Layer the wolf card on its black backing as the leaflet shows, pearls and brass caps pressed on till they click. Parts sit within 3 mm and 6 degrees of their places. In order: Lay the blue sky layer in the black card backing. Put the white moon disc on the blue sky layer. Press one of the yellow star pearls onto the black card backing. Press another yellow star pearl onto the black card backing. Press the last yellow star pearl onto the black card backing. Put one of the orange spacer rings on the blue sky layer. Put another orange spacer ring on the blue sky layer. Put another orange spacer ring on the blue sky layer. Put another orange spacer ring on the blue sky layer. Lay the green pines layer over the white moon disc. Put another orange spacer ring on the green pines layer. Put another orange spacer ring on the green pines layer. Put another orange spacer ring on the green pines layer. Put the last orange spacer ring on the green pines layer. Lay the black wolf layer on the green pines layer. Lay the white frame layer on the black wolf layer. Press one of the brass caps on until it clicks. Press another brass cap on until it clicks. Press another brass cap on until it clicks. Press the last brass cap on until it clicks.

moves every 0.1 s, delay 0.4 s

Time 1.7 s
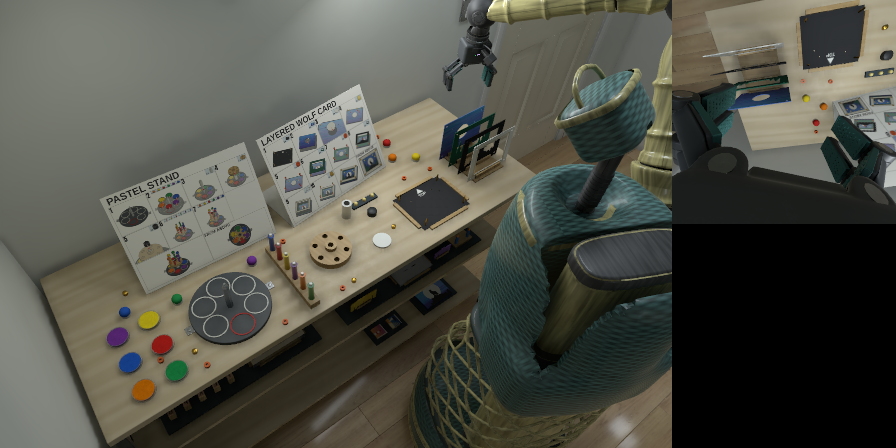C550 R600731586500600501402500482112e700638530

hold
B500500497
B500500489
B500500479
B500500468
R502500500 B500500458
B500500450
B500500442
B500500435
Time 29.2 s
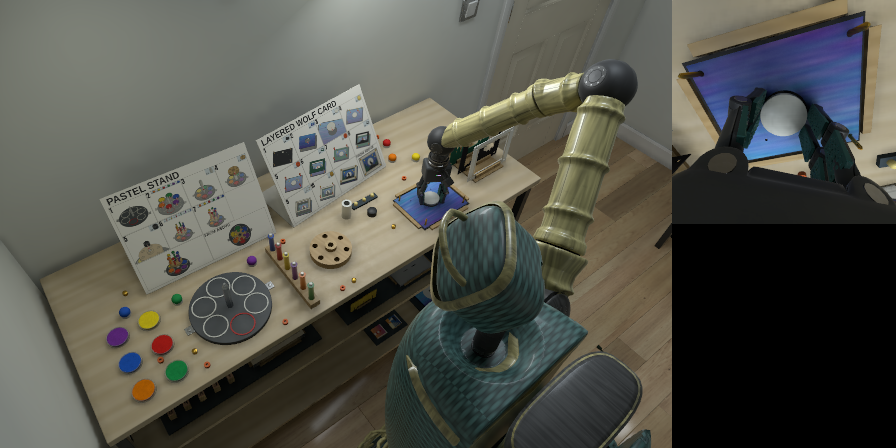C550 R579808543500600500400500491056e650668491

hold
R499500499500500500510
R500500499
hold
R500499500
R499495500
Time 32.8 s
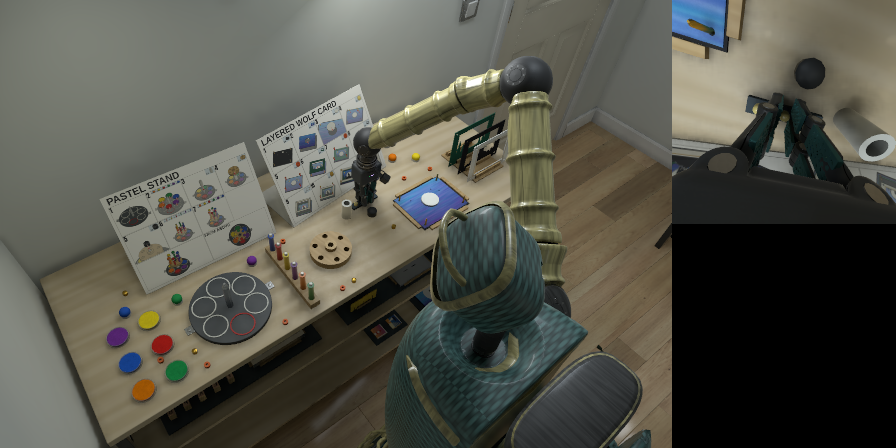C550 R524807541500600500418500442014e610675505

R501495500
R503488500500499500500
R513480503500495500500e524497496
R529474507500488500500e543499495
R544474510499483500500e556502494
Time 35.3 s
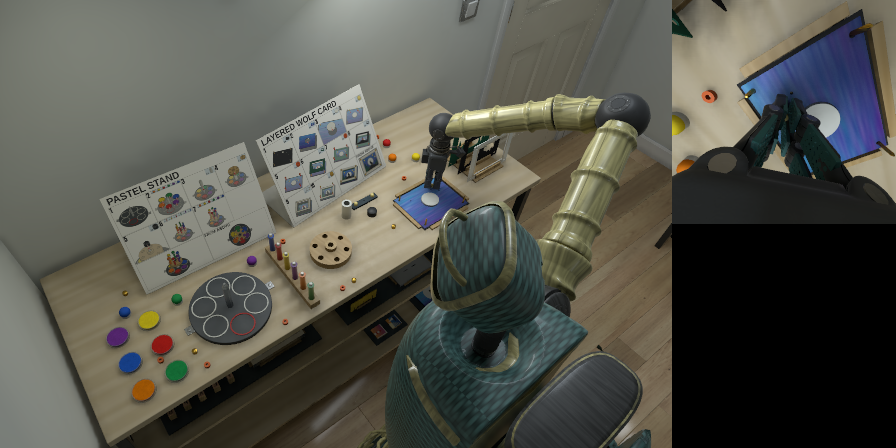C550 R581805555500600500483500401005e671694497

R499507499
R500508500
R500508500
hold
R499503500500500500500e502503501
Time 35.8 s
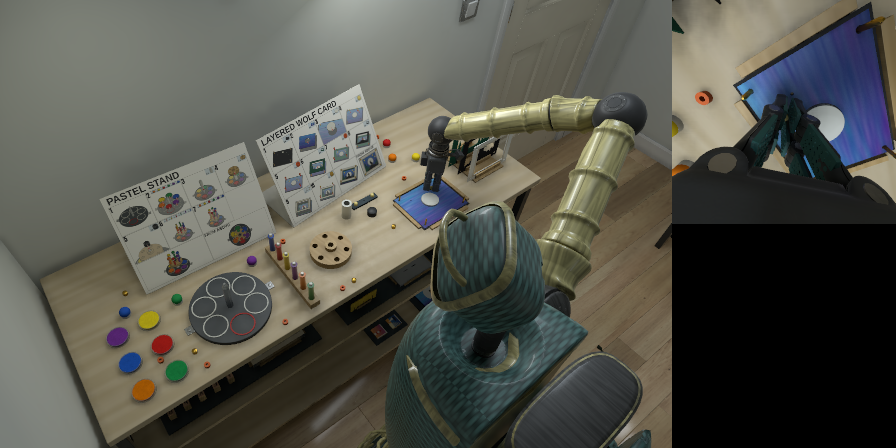C550 R581808555500600500483500401005e670694498

R499499500e503501499
R499498500e502501499
hold
R499498500
R500498500
R500498500500500500510
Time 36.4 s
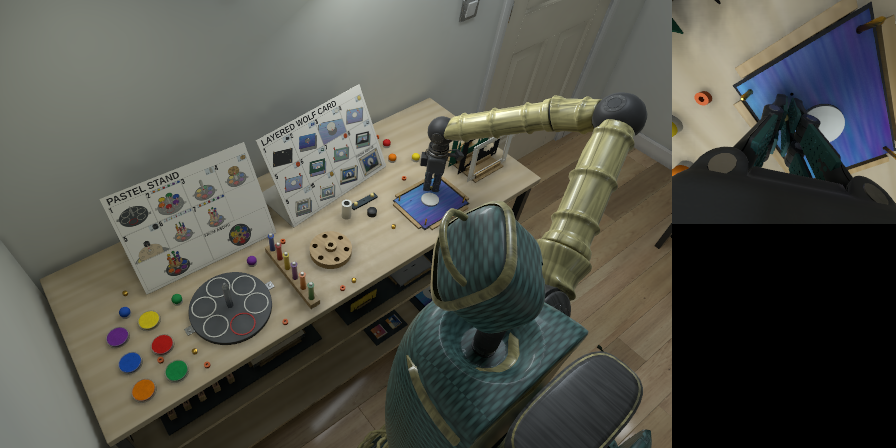C550 R581808555500600500483500401005e670695498

R500498500500500500506
hold
hold
R499499499
R498493499500501500500
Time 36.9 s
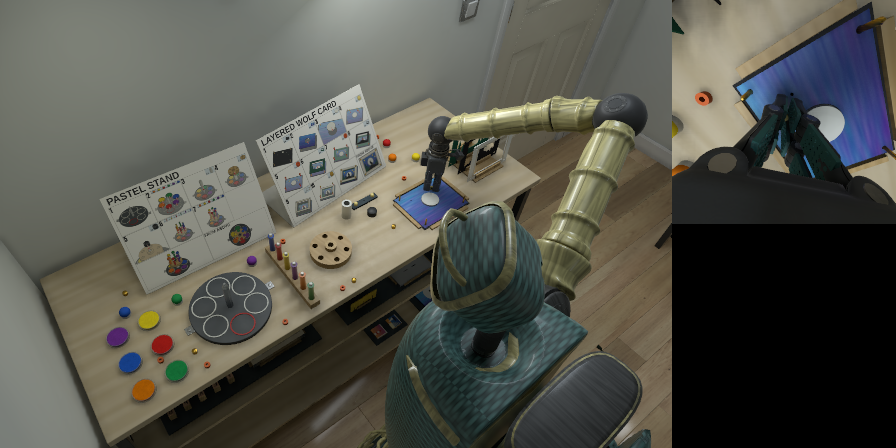C550 R581808556500600500483500401006e671695498

R495485498500504500512
R486479495500512500500
R475478492501521500500e479478500
R466481490500529499500e469474502
R462484489500534500500e461471503
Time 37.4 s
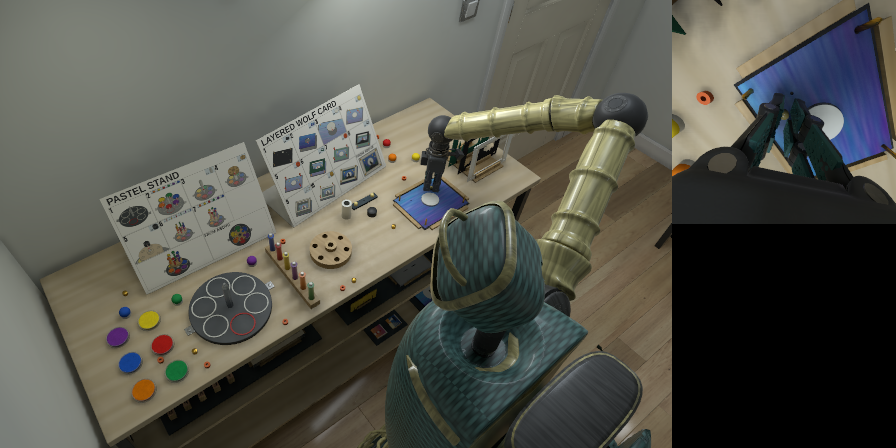C550 R581807556500600500482500402012e671694498

R460486489500535500500e459471501
R460486488500535500500e457472500
R460490488500535500500e455474499
R459493488500535500500e453476498
R459497488500535500500e451479497
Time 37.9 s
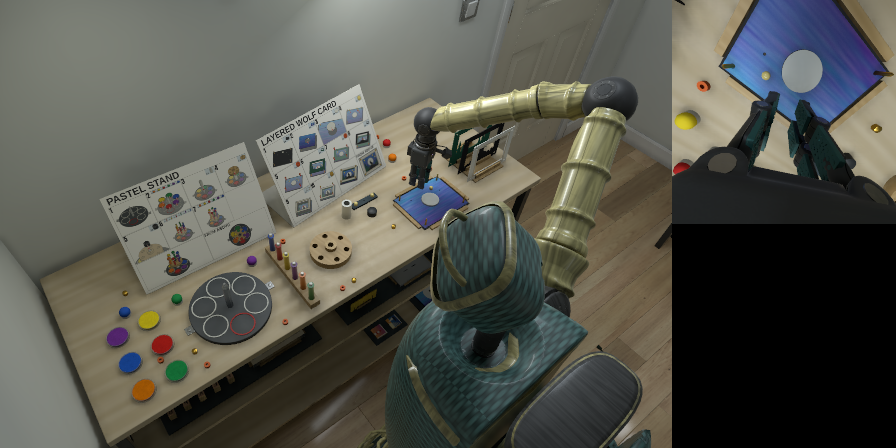C550 R567797551500600500442500418024e658682498

R459499488500535501500e450480496
R460502488500535501500e449483495
R461506488500535500500e447486494
R462507489500534500500e449489492
R465508490501531501500e452491492
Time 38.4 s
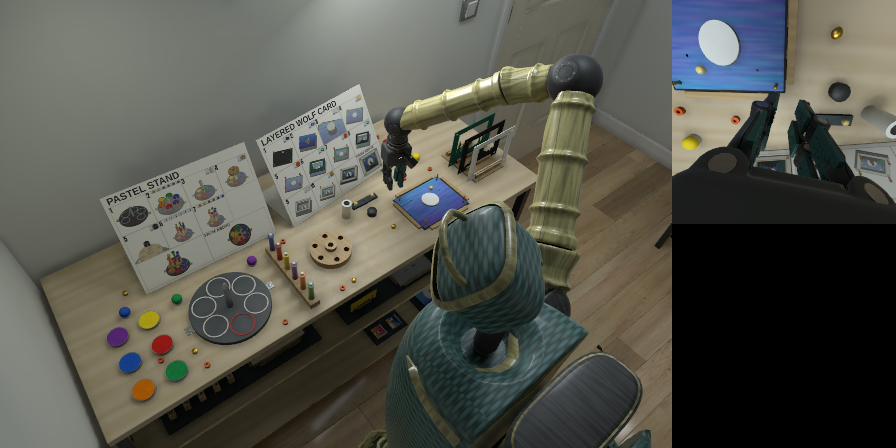C550 R544792545501600500404501472024e631667497

R472510491501525501500e460495494
R479512493500519500500
R488513497500511500500
R495511499500505501500
R499506499
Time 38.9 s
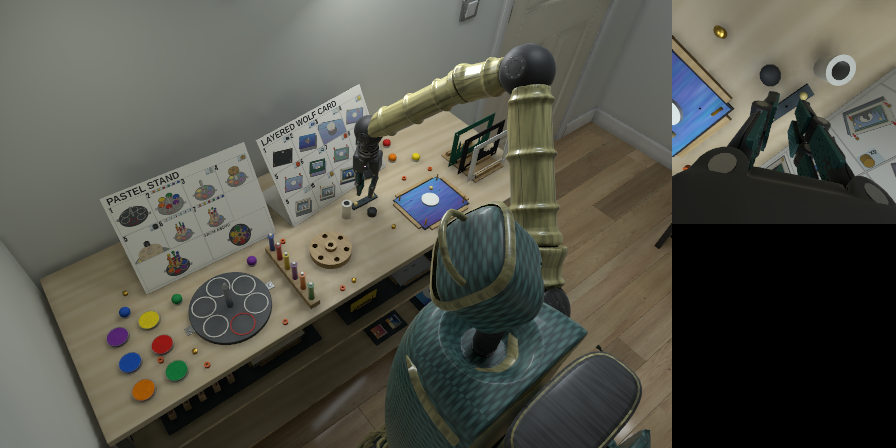C550 R523795538500600500407500536024e602660493

hold
hold
hold
hold
R501506500500500500496
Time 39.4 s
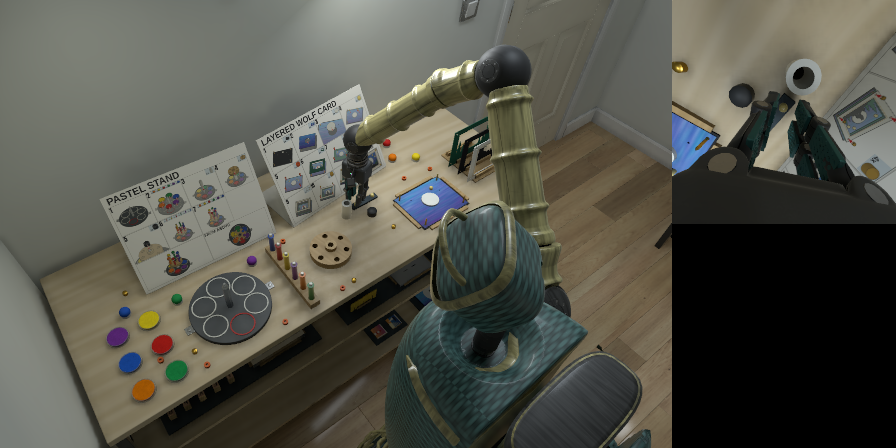C550 R517801536500600500416500554024e591660492

R501513499
R501514499
R500510499
R500506499
R500503499500500500480
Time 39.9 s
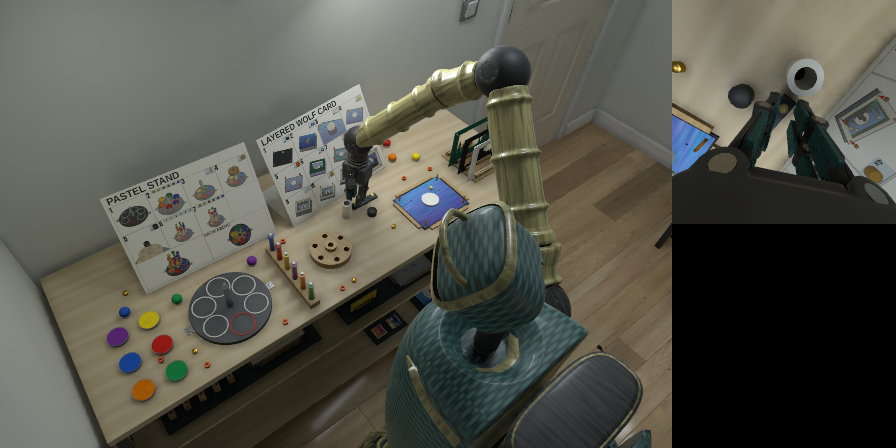C550 R517803536500600500416500554020e591661492

hold
hold
hold
R500498500
R502492500e507498499
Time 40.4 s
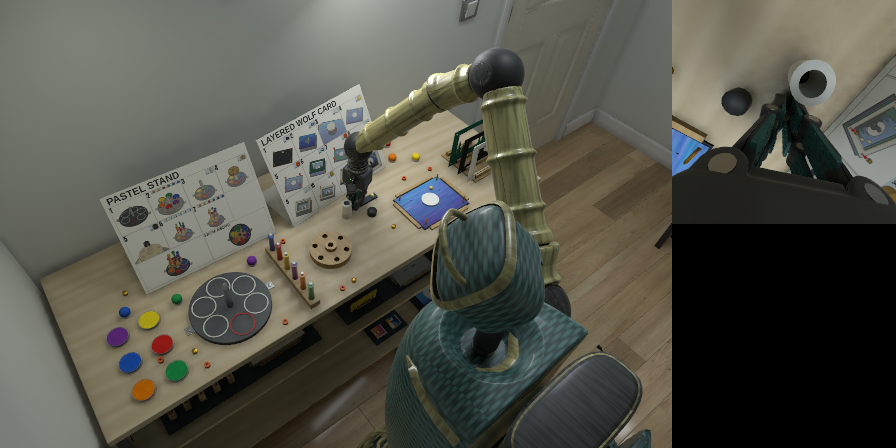C550 R517807536500600500416500554006e588663494

R507485501500499500500e514494497
R522478505e529490495
R538475509500498500500e542488494
R549478511500497500500e550490494
R555482513500497499500e552493494
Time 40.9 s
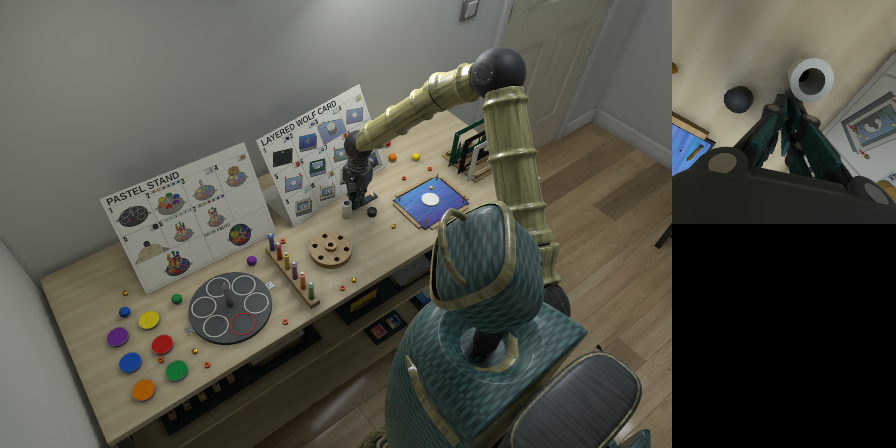C550 R518805536500600500415500553005e589662493

R558488514499497499500
R560493515499497499500
R560501515500497499500e547505495
R561507514500497499500e546509496
R560512514500497499500e542511498
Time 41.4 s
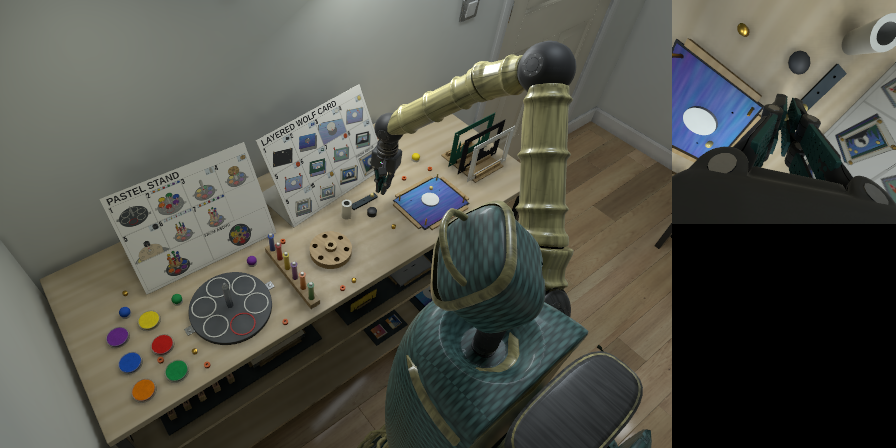C550 R542794542499600500413499549005e613657490

R556515513500497499500e537512499
R546518511501497499500e528512501
R534519508e519512503
R520516505e508508504
R509512502e500505504
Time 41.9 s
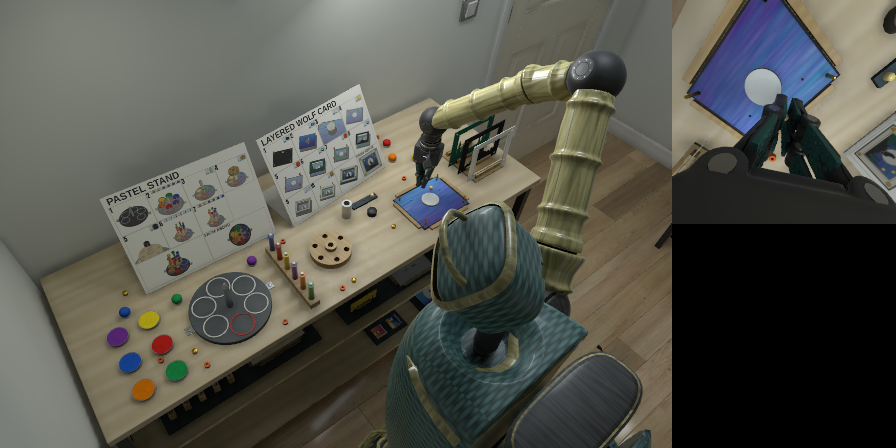C550 R575796551499600500410499544005e640661488

R502506500e497502503
Re498501501
hold
hold
R499499500500499500500
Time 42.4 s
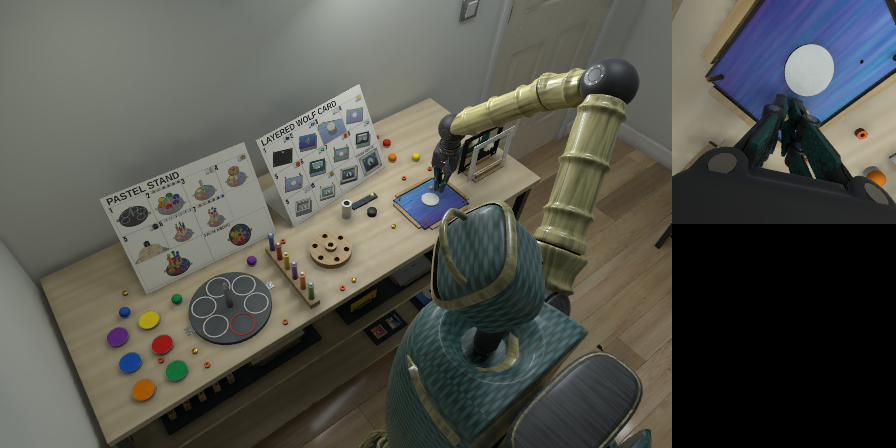C550 R588805554500600500409500542005e650667490

hold
R499502500
R500505500
R500507500
R500508499
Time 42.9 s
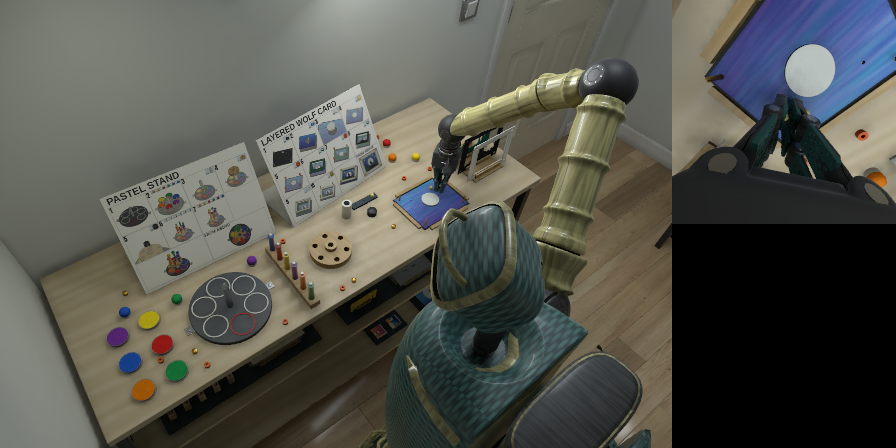C550 R588805554500600500409500542005e650667490

R499507499
R499507499
R499507500
hold
R500505500
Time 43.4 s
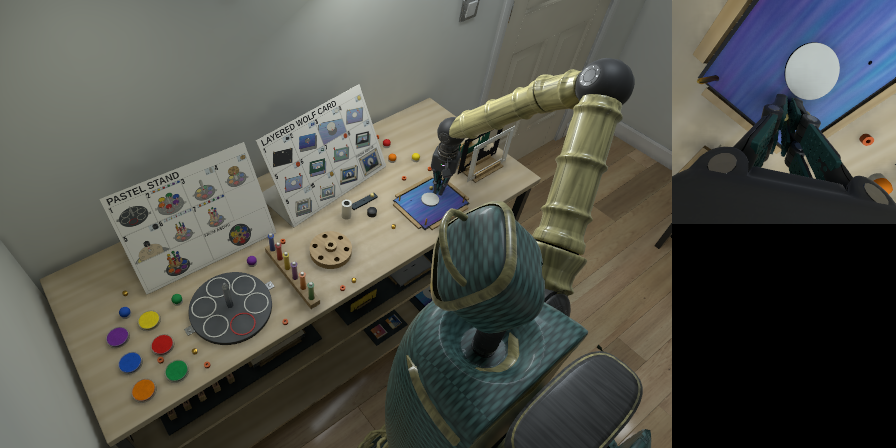C550 R588808554500600500409500542005e648668491

R499500500
R499498500
hold
R499498500
R500498500
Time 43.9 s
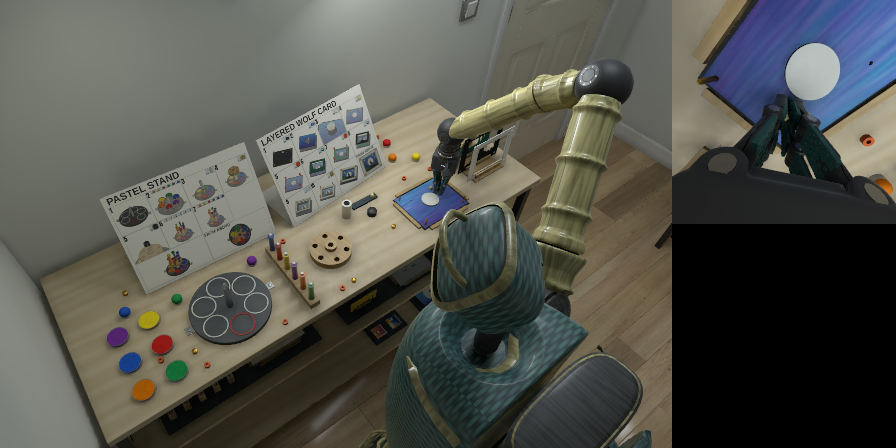C550 R588808554500600500409500542005e648668492

hold
hold
R500499500500500500510
R500499500500500500506
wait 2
R499498499
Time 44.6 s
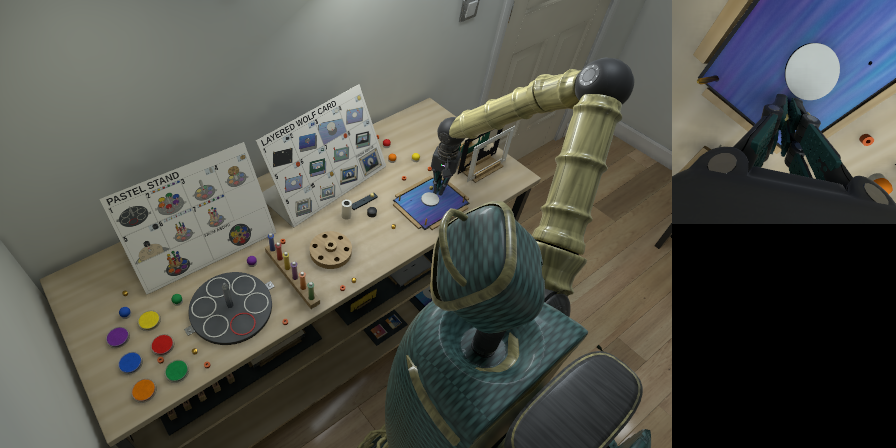C550 R588808554500600500409500542006e648668491

R499491499
R496483499500500500512e505495493
R485476497500496500500e501493494
R470474496500492500500e491492497
R454481494500488500500e478495504
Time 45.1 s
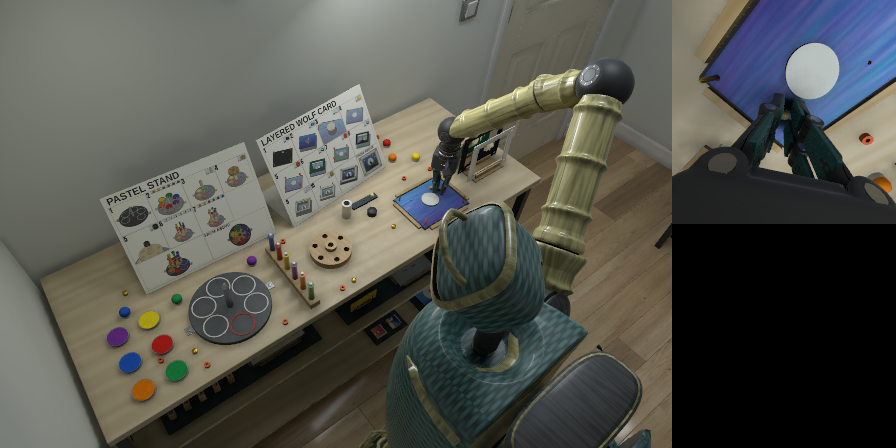C550 R588807554500600500409500542012e648667491

R443492492500485500500e468500512
R438499491500484500500e462503516
R437500491500484500500e461505516
R438500492500484500500e461506515
R442500492500484501500
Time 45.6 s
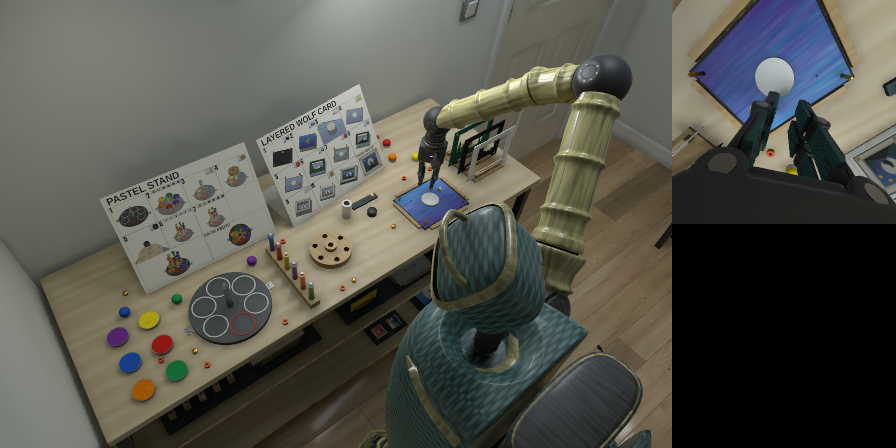C550 R572796552500600500404500528024e645664489

R450504493500487501500
R462508494500490501500
R478510497500494501500
R491510499e496509507
R498507500500499501500e501507505
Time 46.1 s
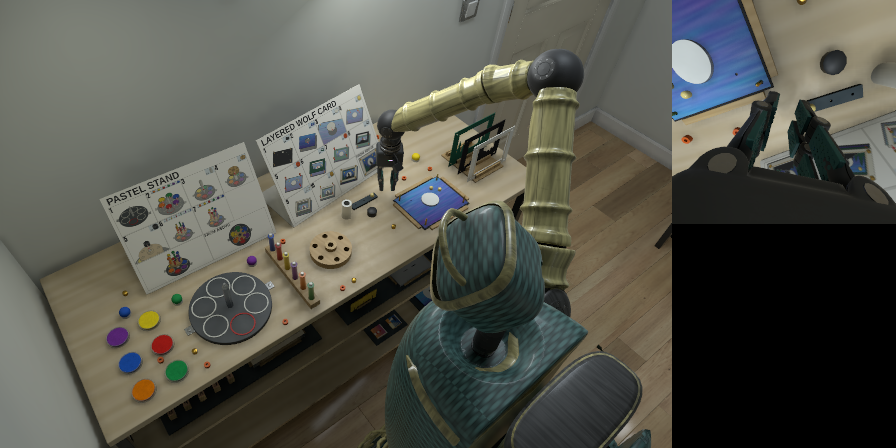C550 R539796547501600500400501498024e622666497

hold
hold
hold
hold
R501500500
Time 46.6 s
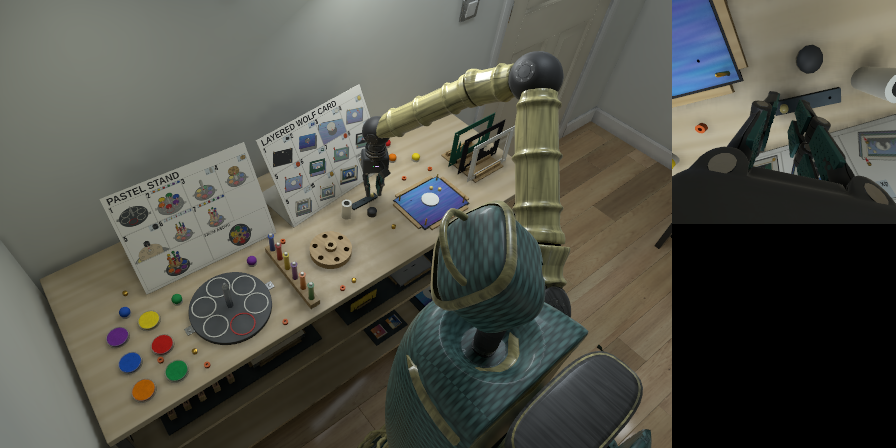C550 R531801546500600500400500490024e613669501

R501504500500500500496
R500510500
R500513500
R500512500
R500508500
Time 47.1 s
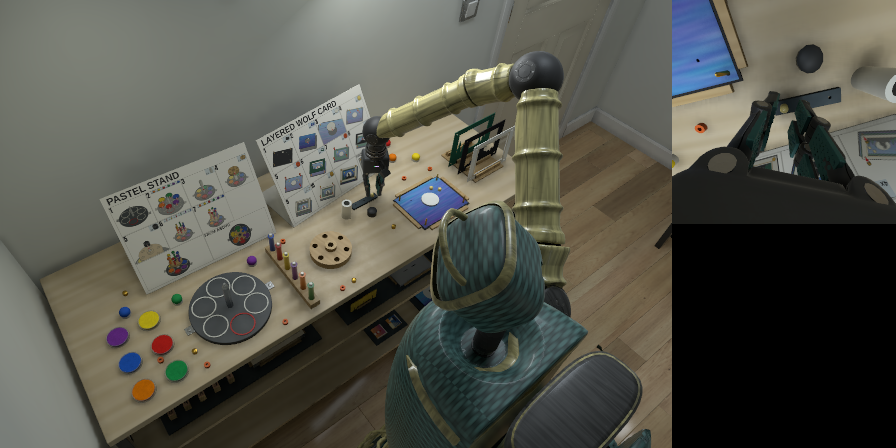C550 R531801546500600500400500491024e614669501

R500504500
R500502499500500500480
hold
hold
hold
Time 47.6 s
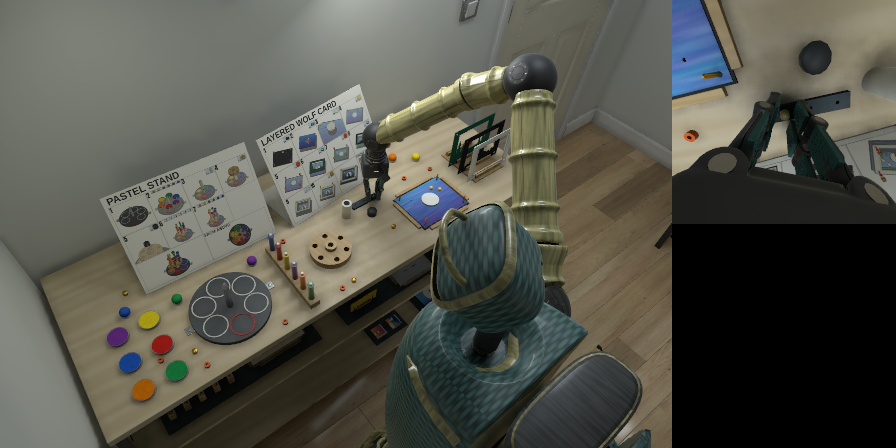C550 R531807546500600500400500491020e611672502

R501496500
R502490500
R511484498500498500500
R524479496500494500500e533492491
R538479495500491500500e547494489
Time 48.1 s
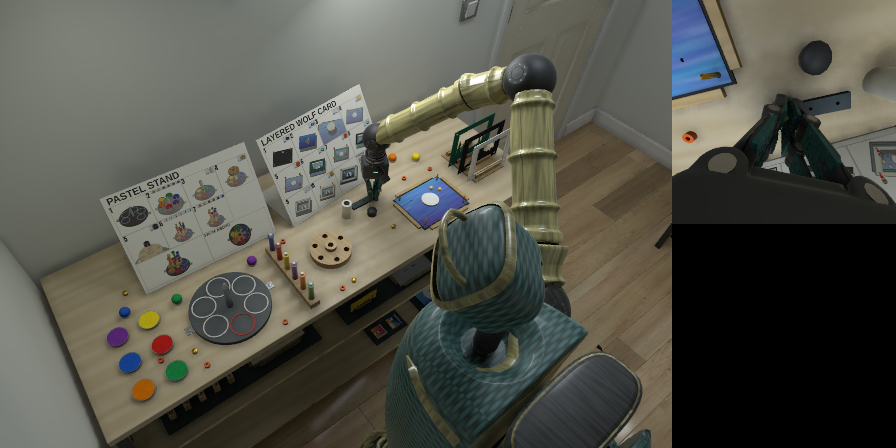C550 R531807546500600500400500490005e611672503

R546483494500489500500e554496487
R548489493500489500500
R544497493499489499500
R534508495499491499500
R521519497500495499500e515510503
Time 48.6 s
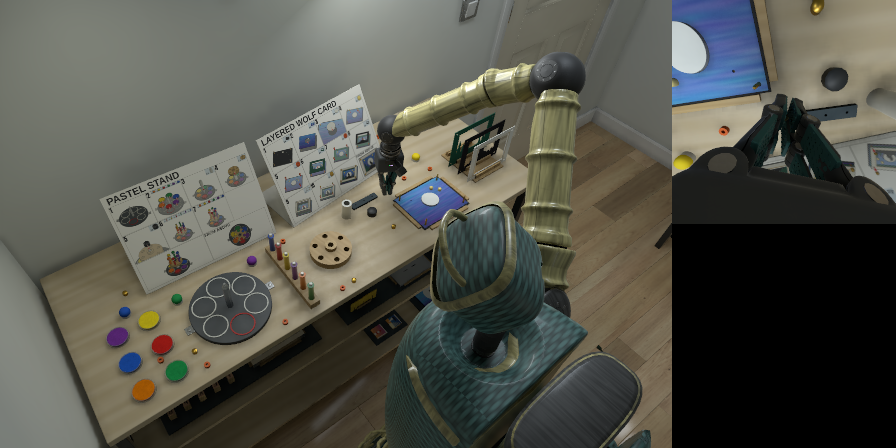C550 R544798545499600501402500480005e625668499

R511521499500498499500
R505517499
R501509499
hold
hold
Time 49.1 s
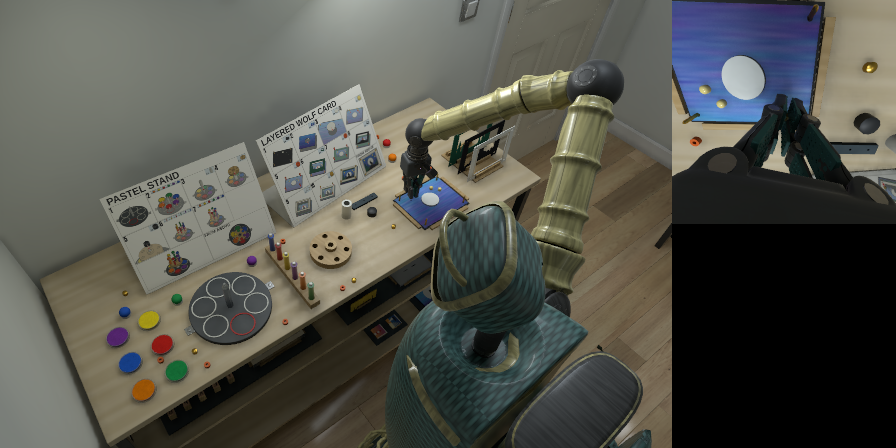C550 R562802542500600500406500466005e645671495

hold
R499500499
hold
hold
R499499499
hold
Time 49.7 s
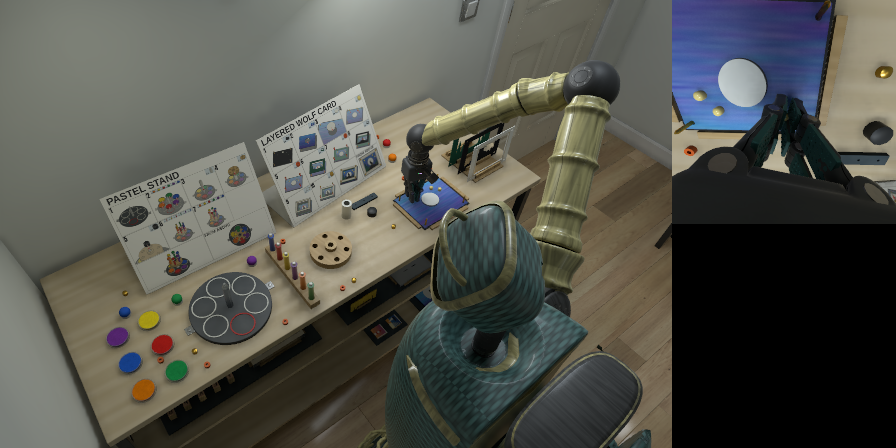C550 R563805542500600500406500466005e645672497

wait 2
R500503500
R500507500
R501508499
R501508499
R500507499
R500507500
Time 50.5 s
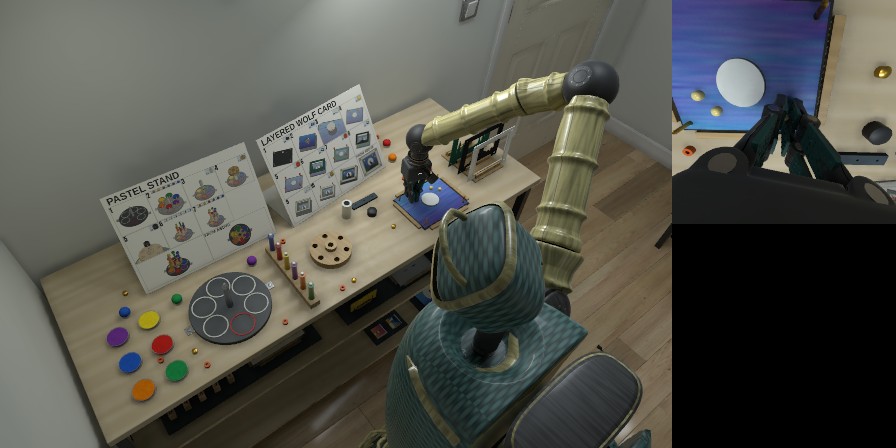C550 R563806542500600500406500466005e644672497

R500508500500500500500
R499506500
R499502500
R499498500e505502500
Re505502500
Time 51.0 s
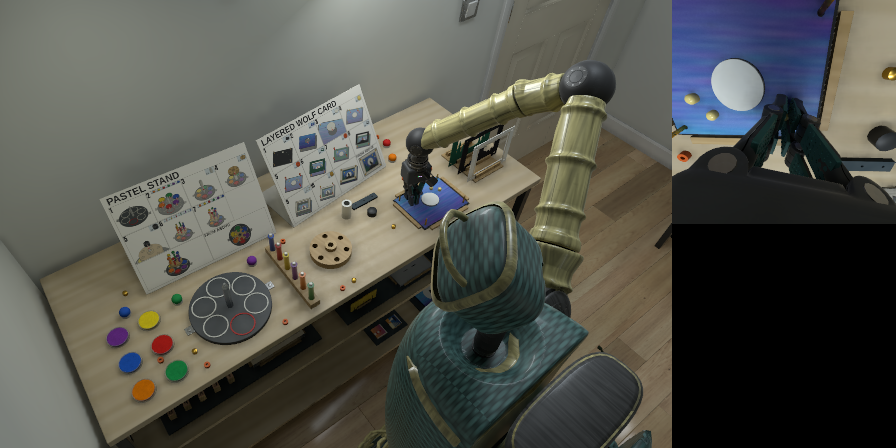C550 R563808542500600500406500466005e643673498

hold
R499498500
R500498500
hold
hold
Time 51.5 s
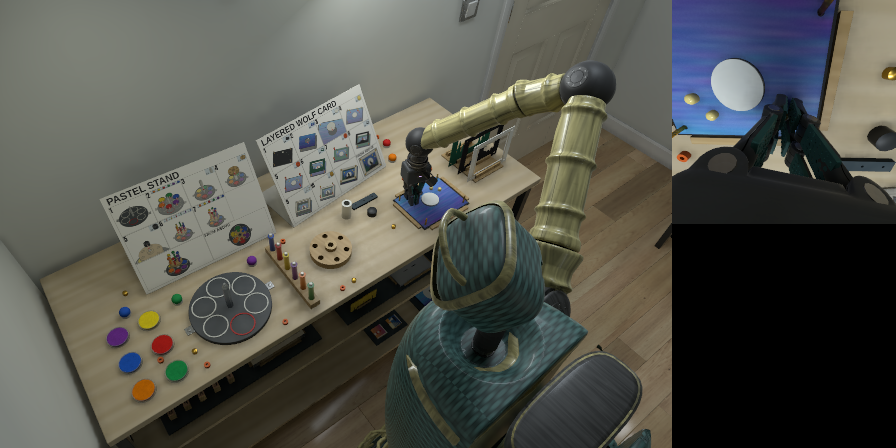C550 R563808542500600500406500466005e643673498

R500499499500500500510
R500499499500500500506
hold
hold
hold
